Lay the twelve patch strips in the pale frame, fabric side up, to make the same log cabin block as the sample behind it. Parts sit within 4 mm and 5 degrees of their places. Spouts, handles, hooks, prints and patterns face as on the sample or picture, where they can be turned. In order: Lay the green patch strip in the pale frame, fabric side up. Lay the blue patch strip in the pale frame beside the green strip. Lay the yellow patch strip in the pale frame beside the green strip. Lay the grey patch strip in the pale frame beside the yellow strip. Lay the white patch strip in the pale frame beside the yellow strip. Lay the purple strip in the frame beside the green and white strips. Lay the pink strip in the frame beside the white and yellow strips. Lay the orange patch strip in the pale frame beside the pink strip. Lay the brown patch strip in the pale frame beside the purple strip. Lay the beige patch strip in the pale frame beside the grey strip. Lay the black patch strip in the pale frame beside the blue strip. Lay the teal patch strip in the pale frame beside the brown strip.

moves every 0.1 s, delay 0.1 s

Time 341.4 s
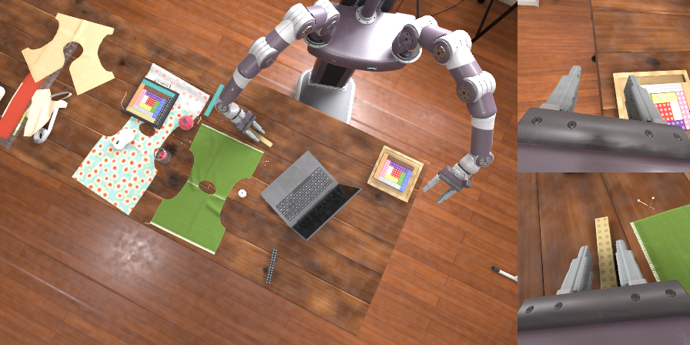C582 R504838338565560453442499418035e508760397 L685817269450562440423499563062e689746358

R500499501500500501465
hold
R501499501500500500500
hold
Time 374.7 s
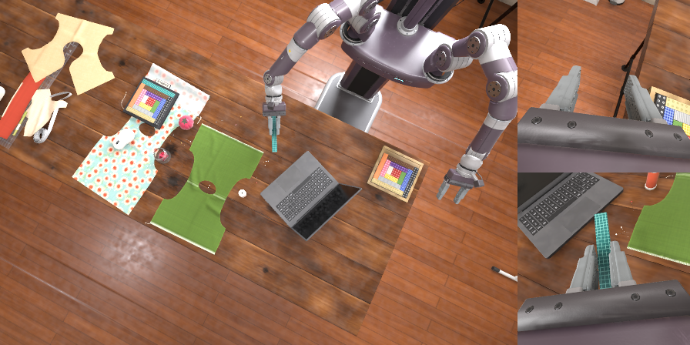C582 R525815333506556417400499492020e560734410 L702818265482562424403500523062e702729352

R555499481500488500500
R556499482500488499500
R556499483499487499500
R556499484499487500500
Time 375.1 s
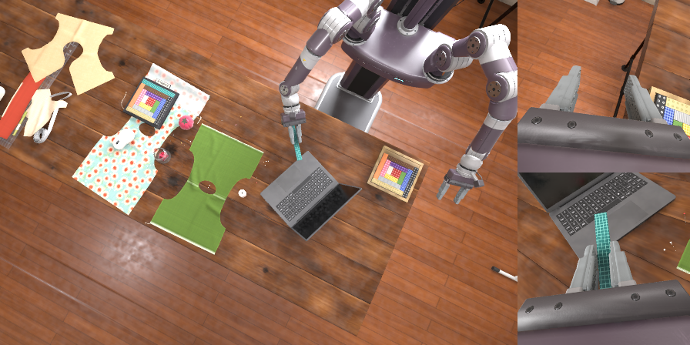C582 R549815324521556420403499474020e569732405 L702818265482562424403500523062e702729352

R557499485500487500500
R557499487500487500500
R557500489500487499500
R557500490500487499500
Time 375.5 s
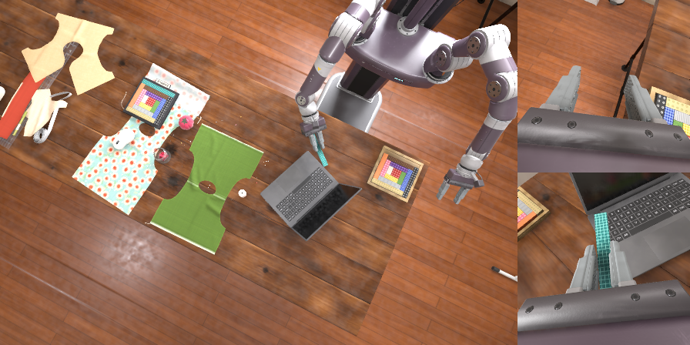C582 R573815317535556425410499457020e577731400 L702818265482562424403500523062e702729352

R557500491500487500500
R557501493499488500500
R557501494499488499500
R558501495500487499500
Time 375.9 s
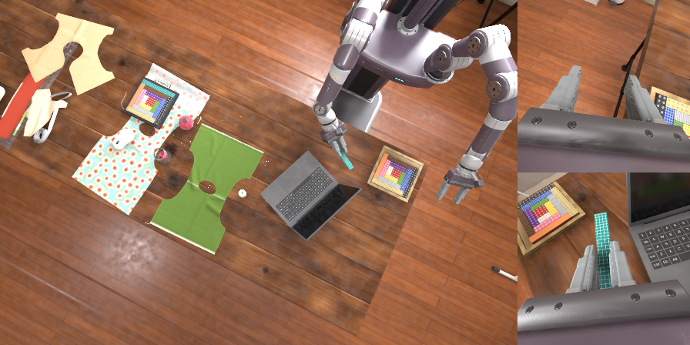C582 R598815313548556432419499441020e586732395 L702818265482562424403500523062e702729352

R558502496500487500500
R557503498500487500500
R557503499499488499500
R557504501499488499500
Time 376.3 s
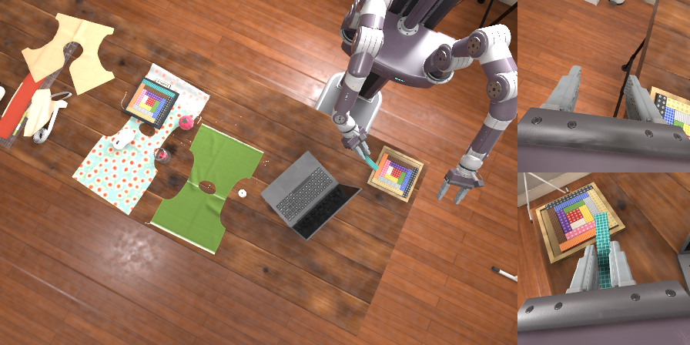C582 R623817311560556442431499427020e596734390 L702818265482562424403500523062e702729352

R557505502500488500500
R557506503500488500500
R556507504500489499500
R555510506500489499500
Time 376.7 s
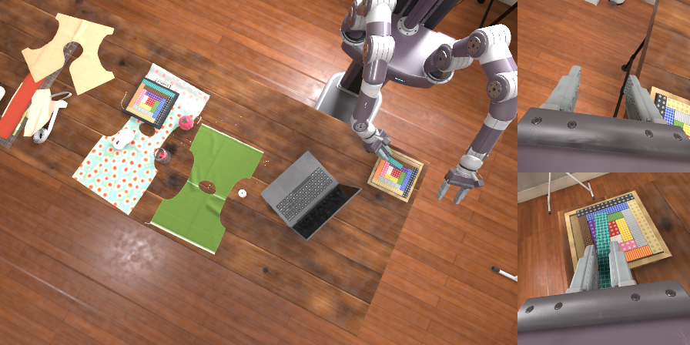C582 R645820311568556452443499418020e604737386 L702818265482562424403500523062e702729352

R550511507499490500500
R543512507499492500500
R531511506500494499500
R520509504500496499500
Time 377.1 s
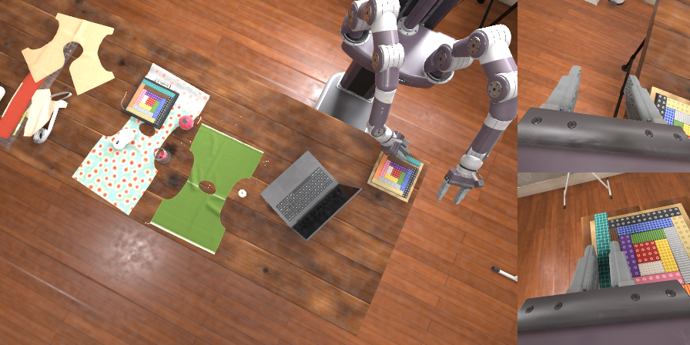C582 R667825313574556463456499410020e616744382 L702818265482562424403500523062e702729352

R510504502
hold
R500500502
hold
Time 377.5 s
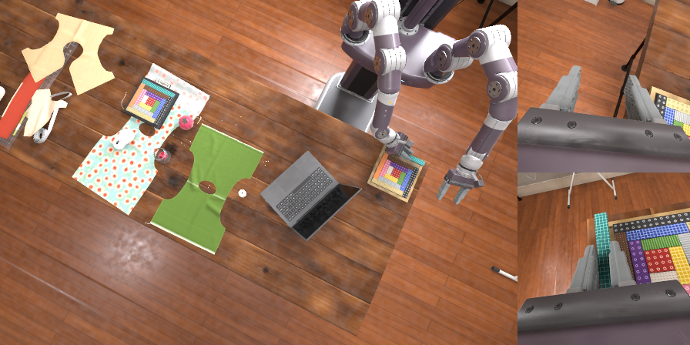C582 R669827314575555464457499410020e617745382 L702818265482562424403500523062e702729352

hold
hold
R498499501 L499499502
L498498502
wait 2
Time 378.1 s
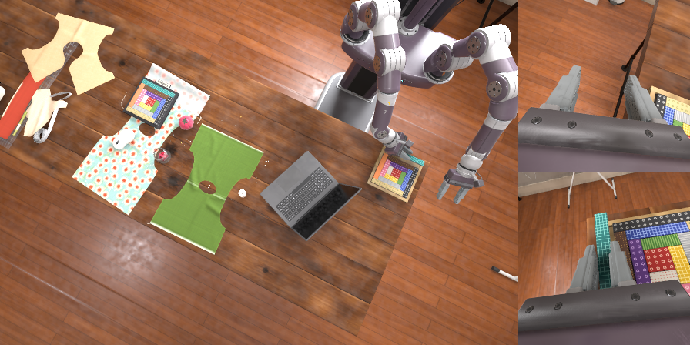C582 R669827314575555464457499410020e617746382 L702818265482562424403500523062e702729352

hold
R499507501
R499514501
R499514501
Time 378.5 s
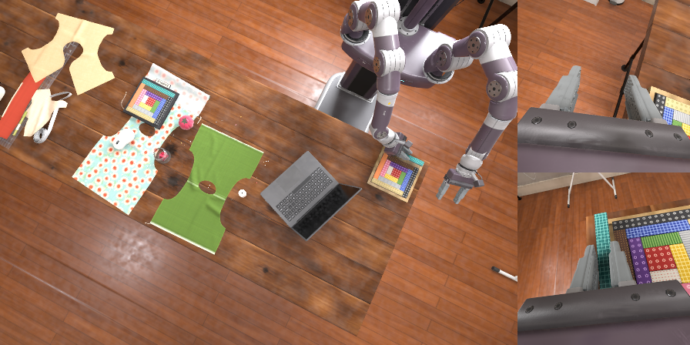C582 R669830313575555464457499410020e617748381 L702818265482562424403500523062e702729352

R499510501
R498505499
R497502496
R498500497501500503500
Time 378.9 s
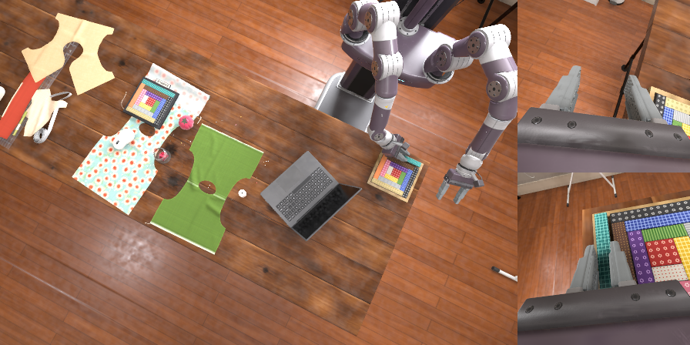C582 R668834312575555464457499410020e617751379 L702818265482562424403500523062e702729352

R500500499502500505500
hold
R502500501
R502499501
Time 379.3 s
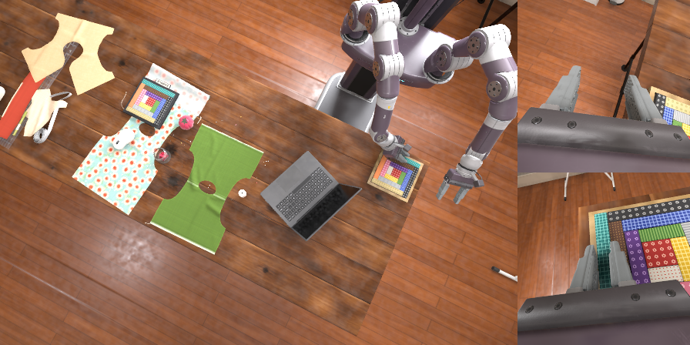C582 R669834312572559465457499410020e617750379 L702818265482562424403500523062e702729352

R501499501500500500510
R500499501500500500508
R500499501
hold
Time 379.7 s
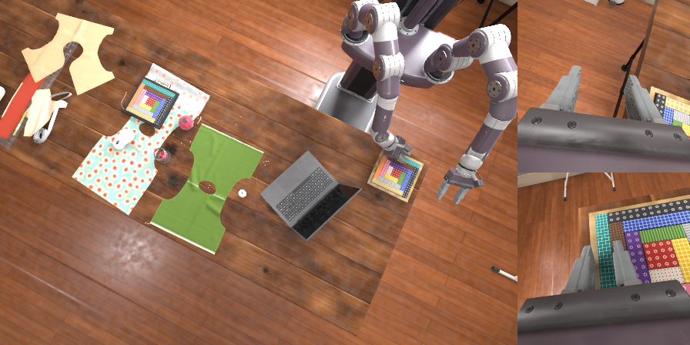C582 R669834311572559465457499410028e618750379 L702818265482562424403500523062e702729352

hold
hold
R499487501
R498474501500500500540
R493463501500500500540
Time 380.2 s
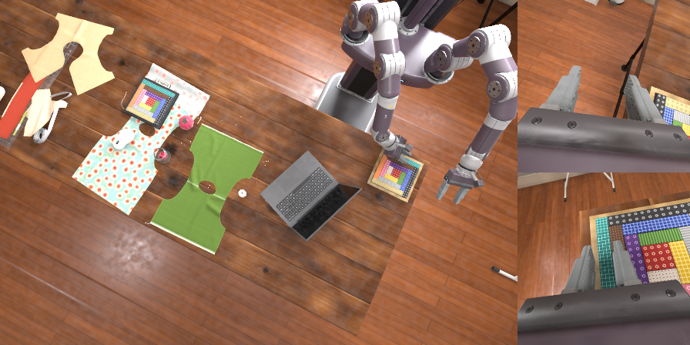C582 R669830311572559465457499410028e618749379 L702818265482562424403500523062e702729352

R486458500500500500540
R477460498500500500530
R470463497
R467472497
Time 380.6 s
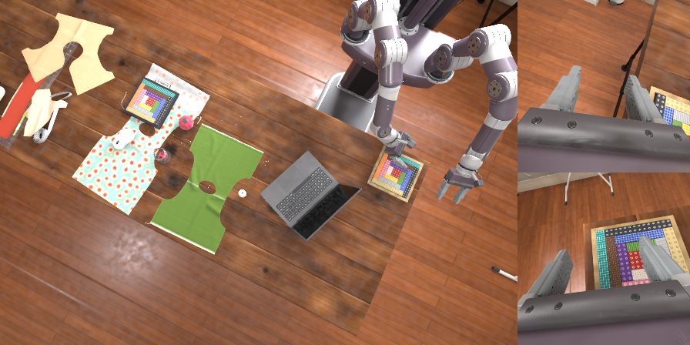C582 R660812311572559464456499410094e612734384 L702818265482562424403500523062e702729352

R469479497
R475487498
R483493499
R491497500
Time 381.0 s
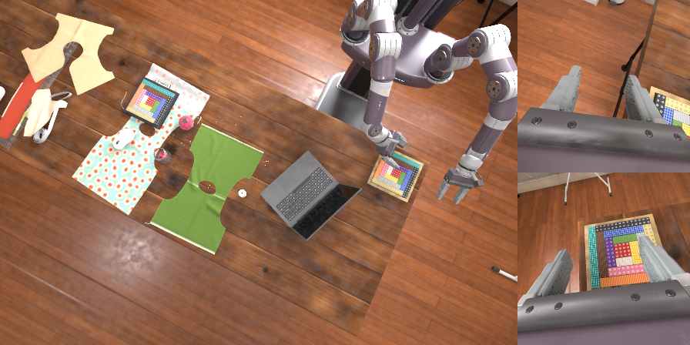C582 R650806309572559464456499410094e607730385 L702818265482562424403500523062e702729352

hold
hold
hold
hold
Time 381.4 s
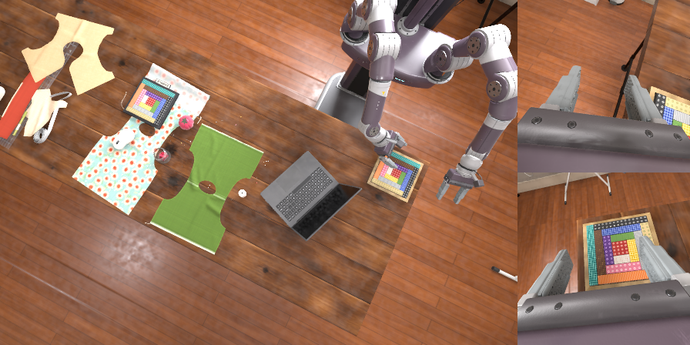C582 R648806309572559464456499410094e606730385 L702818265482562424403500523062e702729352

hold
hold
hold
hold
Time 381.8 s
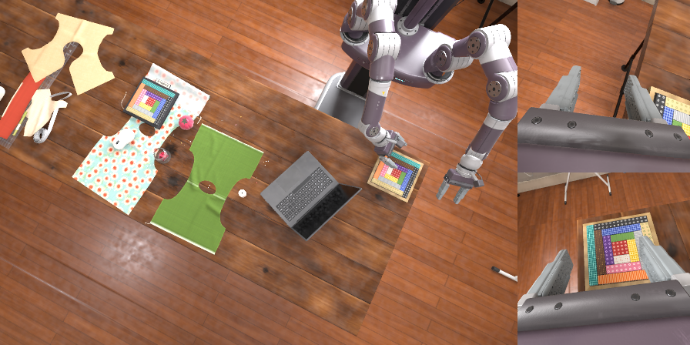C582 R648806309572559464456499410094e606730385 L702818265482562424403500523062e702729352

hold
hold
hold
hold
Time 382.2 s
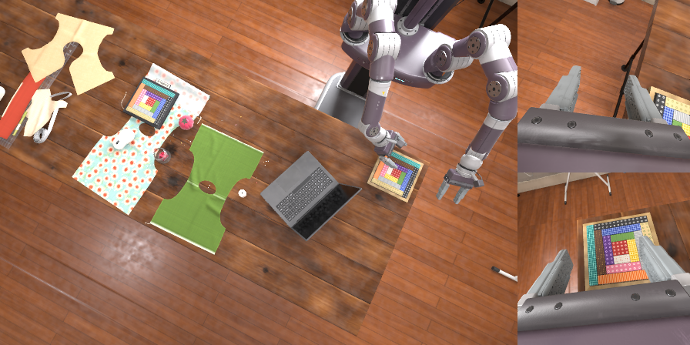C582 R648806309572559464456499410094e606730385 L702818265482562424403500523062e702729352

done
